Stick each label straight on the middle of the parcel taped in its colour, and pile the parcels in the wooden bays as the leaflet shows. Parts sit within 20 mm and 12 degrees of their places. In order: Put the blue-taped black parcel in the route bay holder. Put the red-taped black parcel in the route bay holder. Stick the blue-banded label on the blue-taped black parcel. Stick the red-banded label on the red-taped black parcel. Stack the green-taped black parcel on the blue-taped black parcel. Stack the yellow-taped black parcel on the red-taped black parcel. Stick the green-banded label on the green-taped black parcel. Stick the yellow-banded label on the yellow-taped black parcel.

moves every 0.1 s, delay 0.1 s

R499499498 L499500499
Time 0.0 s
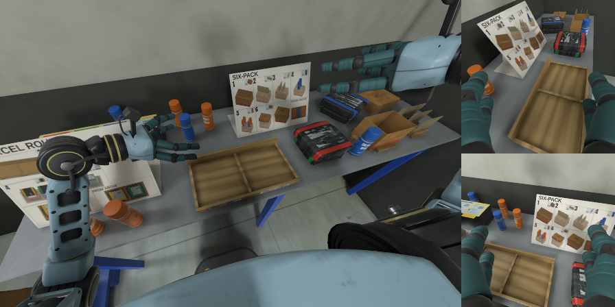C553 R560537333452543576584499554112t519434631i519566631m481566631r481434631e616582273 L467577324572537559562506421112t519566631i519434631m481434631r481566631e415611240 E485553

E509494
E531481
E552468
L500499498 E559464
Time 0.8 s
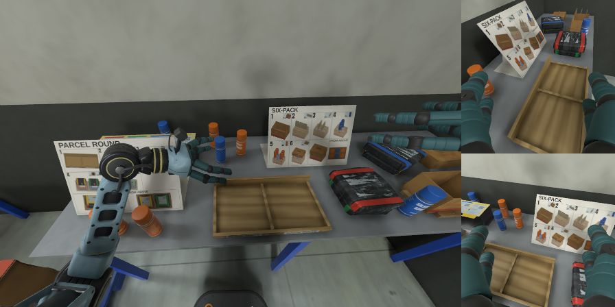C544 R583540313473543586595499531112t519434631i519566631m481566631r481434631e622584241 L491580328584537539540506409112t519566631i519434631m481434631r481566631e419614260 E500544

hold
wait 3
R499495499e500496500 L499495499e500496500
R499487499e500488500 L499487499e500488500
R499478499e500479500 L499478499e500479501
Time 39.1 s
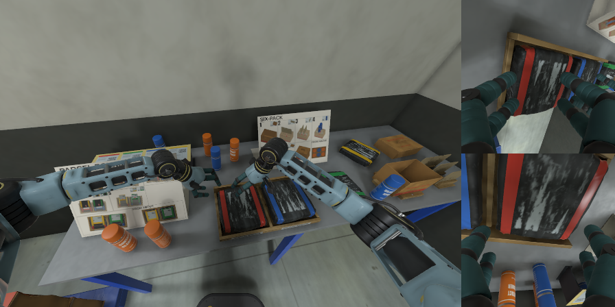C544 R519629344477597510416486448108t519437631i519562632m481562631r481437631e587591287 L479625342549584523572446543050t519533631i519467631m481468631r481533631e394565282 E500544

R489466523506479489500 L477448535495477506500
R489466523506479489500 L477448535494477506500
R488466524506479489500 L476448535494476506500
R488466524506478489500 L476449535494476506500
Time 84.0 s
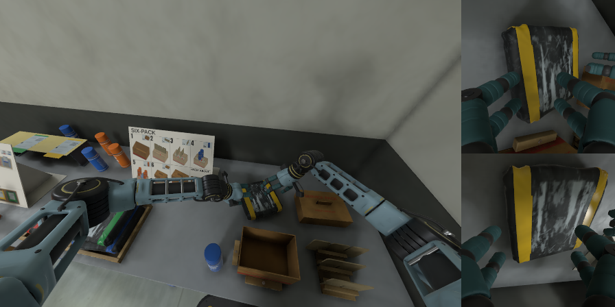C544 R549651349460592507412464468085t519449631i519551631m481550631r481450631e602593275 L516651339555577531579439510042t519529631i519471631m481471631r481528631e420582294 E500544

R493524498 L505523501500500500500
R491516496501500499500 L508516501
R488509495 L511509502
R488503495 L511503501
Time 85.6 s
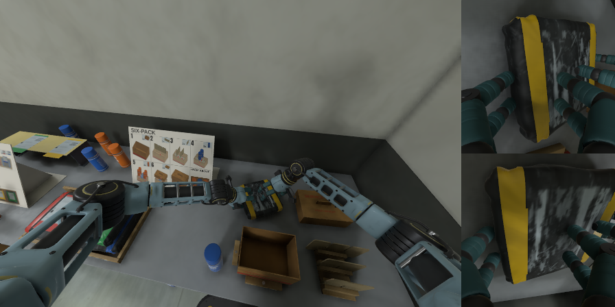C544 R545655347463592508411467469085t519442630i519543632m481542632r481442630e601593274 L519655340553579531580441511048t519529631i519465632m481465632r481528631e423582295 E500544

R481438488500505502500t500510502i500501500m500501500r500513502 L491437495501507498500i500517498m500518498
R478434487500506502500t500516502i500493500m500493500r500521502 L488433495500508498500i500517497m500518497e477462504
R478436487499507502500t500522502i500483500m500483500r500530502 L488434496500509498500i500517497m500518497e477463501
R480445489499506502500t500527501i500476498m500477498r500538500 L491443496500508498500i500517497e483469500
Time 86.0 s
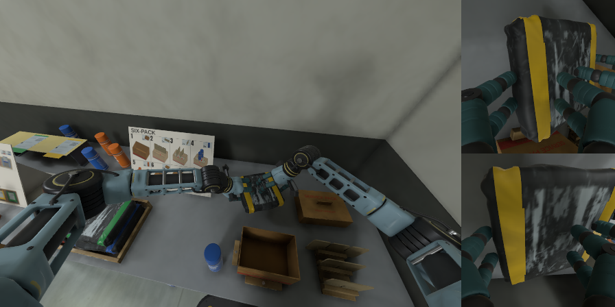C544 R541634345463592512409467475085t519442630i519543632m481542632r481442630e605588276 L514635340555579528581441505045t519529631i519468632m481467632r481528631e414570296 E500544

R483457490499504502500t500522502i500486499m500487499r500531501 L496456497500507498500m500519496
R486474493t500515502i500497500m500501500r500521502 L501471497i500518496m500520495
Rt500510501i500504500m500511501r500515501 L505484498i500520496m500522495
Rt500508501i500508500m500514501r500511501 Li500521496m500523495
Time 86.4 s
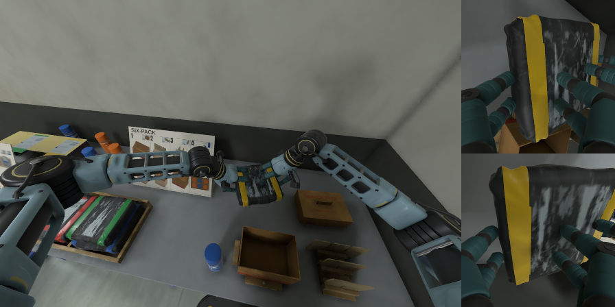C544 R538620343464592513408467481071t519446631i519533632m481529631r481446631e605586277 L511622339556579524581442501047t519529631i519466632m481465632r481528631e411563295 E500544

Rt500507501i500510500m500513500r500510501 Li500522495m500524494
Rt500507501i500509500m500510500r500510502 Li500522495m500524494
Rt500508502i500508500m500508499r500510502 Li500521495
Ri500506500m500506499r500511502 Lm500521495 B499506499
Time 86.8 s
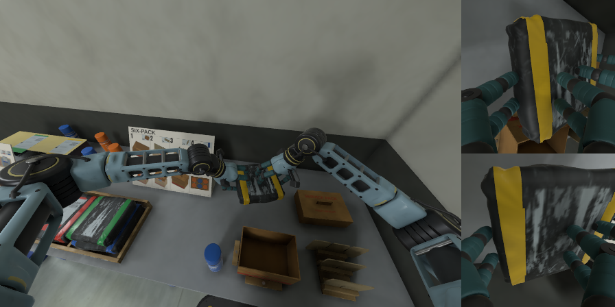C544 R538620342464592513408467481087t519440629i519543632m481543632r481439629e605586277 L511621339557579523581442500041t519529631i519472631m481471631r481529631e411563295 E500544

Rt500513503i500500501m500501500r500516503 B497517498
Rt500519503i500492500m500492500r500524504 B495529497
R487497496t500525503i500482499m500482500r500533503 Li500515497m500517496 B493540496
Rt500530502i500475498m500476498r500540502 Li500514497 B491550494
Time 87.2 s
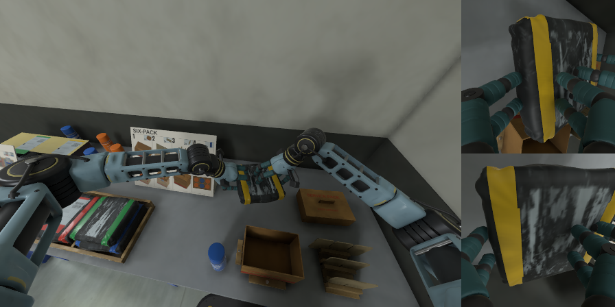C544 R536621342463592513408466481090t519438629i519545632m481542632r481438629e600586276 L509621339556579523581442500039t519529631i519474630m481473630r481530631e405563294 E500544

Rt500526503i500481499m500485499r500536502 Lm500517496r500498500 B490557493
Rt500519502i500493500m500499500r500526502 L507497498501501497500i500515497m500518496 B490561493
Rt500513502i500501500m500511501r500518502 Li500516497 B490562493
Rt500511502i500505500m500515501r500515502 Li500517497r500501500 B490561493
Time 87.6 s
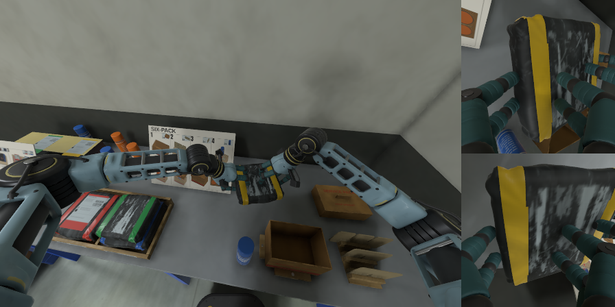C544 R538620343464592513408467481075t519444630i519535632m481527631r481444630e602586277 L510621339557579524581442500042t519529631i519470631m481470631r481529631e407564295 E500544

Rt500509502i500508501m500514501r500512502 Lr500501500 B490558493
Rt500509501i500509500m500511500r500511502 B491553494
Rt500509502i500508500m500508500r500511502 Lm500520495 B492545495
Rt500511502i500504500r500514503 Lm500520495 B494535496
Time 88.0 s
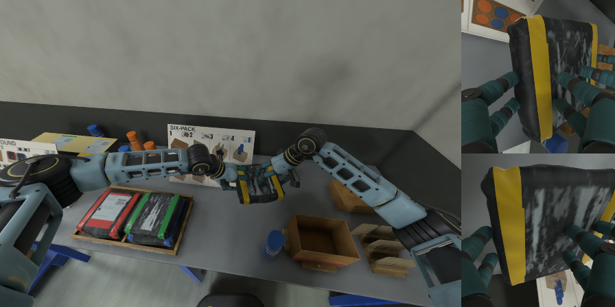C544 R538620342464593513408467481087t519440629i519543632m481543632r481439629e604586277 L511621339557579524581441500041t519529631i519472631m481471631r481529631e410564295 E500544

Rt500516503i500497500m500497500r500520503 Lm500519495 B496524497
Rt500521503i500488500m500488500r500528503 B498512499
Rt500527502i500479498m500479498r500537502 Lr500499500 B499505500
Ri500482499m500483498r500535502 Lm500518496 B499507499
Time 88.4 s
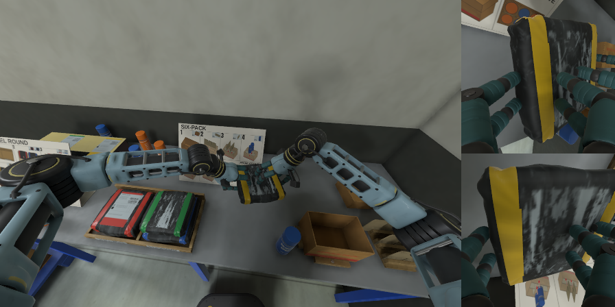C544 R539620343464593513408467481085t519440629i519541632m481538632r481440629e607586277 L511621339557579524581441500040t519529631i519472631m481472631r481530631e412564295 E500544

Rt500520503i500491500m500496500r500528503 Li500515497m500518496 B498514498
Rt500514502i500500501m500508501r500520502 B498522497
Rt500511502i500505500m500514501r500515502 Li500516497 B497529496
Rt500510502i500508500m500514500r500512502 Lm500520495 B496535496
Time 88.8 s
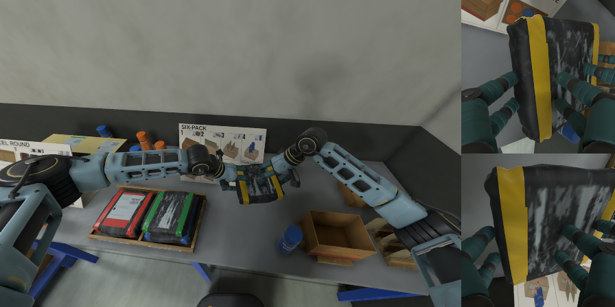C544 R537620342463592513408466481077t519443630i519536632m481532632r481443630e602586277 L509621339556579524581442500042t519529631i519470631m481470631r481529631e407564295 E500544

Rt500509502i500509500m500511500r500511502 B496541495
Rt500509502i500507500m500508500r500511502 Lm500520495 B496546494
Li500516496 B495551493
Rt500515503i500498500m500498500r500518503 B494556493
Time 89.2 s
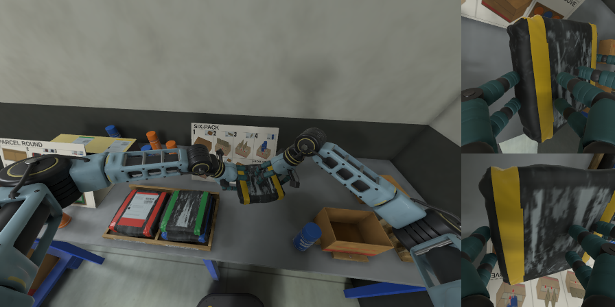C544 R537621342464592513408467481090t519439629i519545632m481545632r481438629e601586277 L511621339557579524581442500041t519529631i519472631m481472631r481529631e407564295 E500544

Rt500520503i500490500m500490500r500526504 B494560493
Rt500526503i500481499m500481499r500535503 Li500514497 B493563493
Rm500483498 Li500513497 B493566492
Rt500521502i500490499m500493499r500529502 B493568491
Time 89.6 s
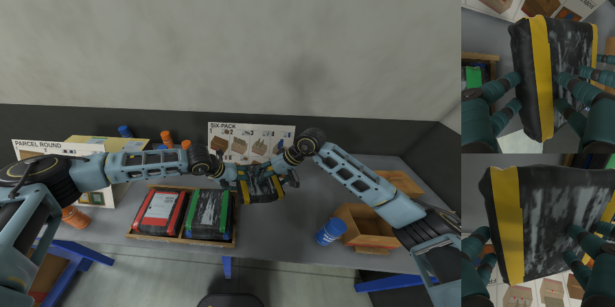C544 R538620342464592513408467481081t519442630i519539632m481534632r481441630e601586276 L510621339557579524581441500041t519529631i519472631m481471631r481529631e407564295 E500544

Rt500515502i500499500m500505500r500521502 Lm500519495 B493569491
Rt500512502i500504501m500512501r500516502 B493569492
Rt500510502i500507501m500513501r500513502 B493569492
Rt500509502i500509501m500511501r500511502 B494568491
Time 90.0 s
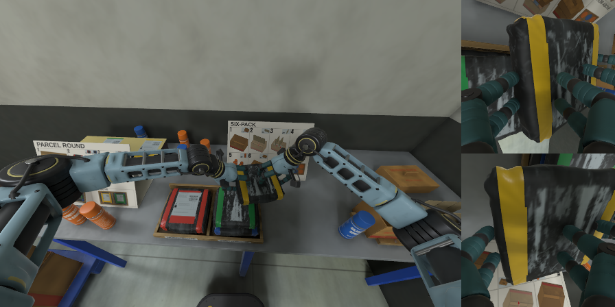C544 R538620343464592513408467481079t519442630i519538632m481536632r481442630e601586276 L511621339557579524581442500042t519529631i519470631m481470631r481529631e407564295 E500544

Rt500509502i500508500m500508500r500511502 B494566491
B494564492
Rt500515502i500497500m500497500r500520503 Li500515498m500519496 B493561493
Rt500522502i500486499m500487499r500529503 Li500514498 B494557493
